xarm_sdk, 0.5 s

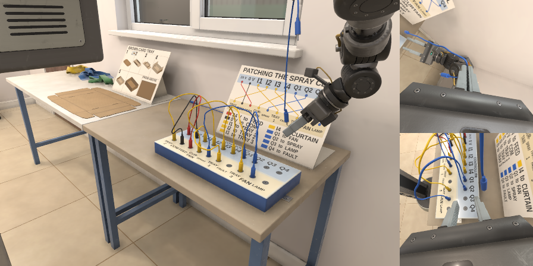R 592 -288 917, -11 63 -77, 99 17 0, 36. L 571 -252 1249, 57 -65 -50, 25 -44 86, 2. Base. Camera -83 -601 1208, 65 64 -40, 70 -71 1
right.set_servo_cartesian([592.3, -288.0, 916.7, 179.8, -40.0, 99.9])
right.set_gripper_position(279)
left.set_servo_cartesian([571.3, -251.6, 1249.5, 119.9, -4.9, 38.6])
left.set_gripper_position(18)
base.move(0.0, 0.0, 0.0)

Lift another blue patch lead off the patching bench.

right.set_servo_cartesian([592.2, -287.8, 916.8, 179.8, -40.0, 100.0])
left.set_servo_cartesian([552.2, -258.9, 1183.5, 119.9, -5.0, 38.6])
left.set_gripper_position(2)
base.move(0.1, 0.0, 0.0)
